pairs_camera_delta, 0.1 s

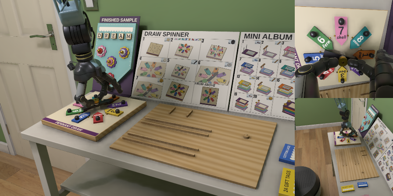R -197 12 1102, 14 86 49, 59 -47 66, 23, tips 0 -26 158, 30 105 172, 0 20 159, -30 105 171. Camera 495, -8 -91 -40

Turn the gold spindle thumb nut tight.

position x=+0 y=+0 z=+1 rotation rx=+1.8 ry=+25.6 rz=+11.1 grip=-15 thumb thumb_x=+0 thumb_y=+2 thumb_z=-1 index index_x=+0 index_y=+8 index_z=-6 middle middle_x=+0 middle_y=-3 middle_z=-1 ring ring_x=+0 ring_y=+1 ring_z=+0
